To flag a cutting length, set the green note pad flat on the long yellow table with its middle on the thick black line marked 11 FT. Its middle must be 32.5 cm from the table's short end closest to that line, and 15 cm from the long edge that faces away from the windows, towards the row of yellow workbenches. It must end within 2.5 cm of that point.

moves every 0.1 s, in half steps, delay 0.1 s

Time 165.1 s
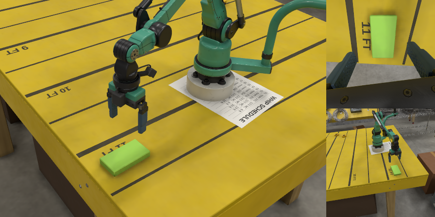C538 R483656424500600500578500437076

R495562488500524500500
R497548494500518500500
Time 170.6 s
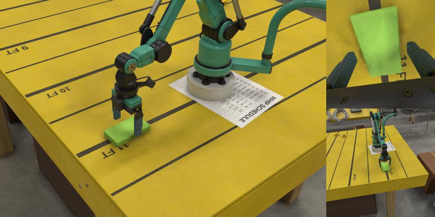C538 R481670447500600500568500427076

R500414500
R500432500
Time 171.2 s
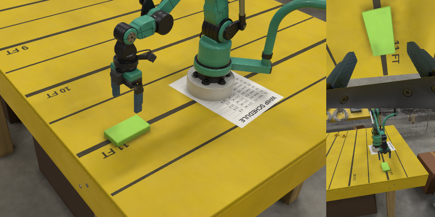C538 R481653447500600500568500427076

hold
hold
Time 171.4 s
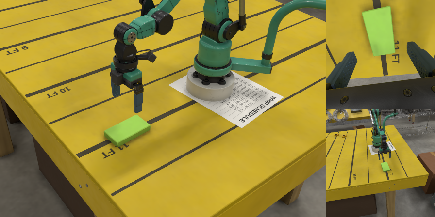C538 R481653447500600500568500427076

hold
hold
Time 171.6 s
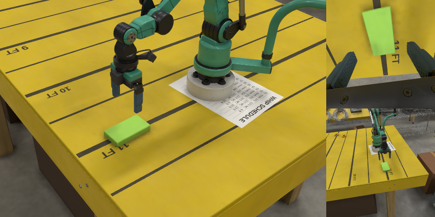C538 R481653447500600500568500427076

hold
hold
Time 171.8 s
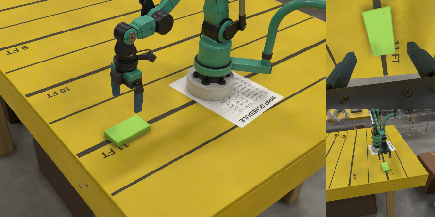C538 R481653447500600500568500427076

hold
hold
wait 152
done
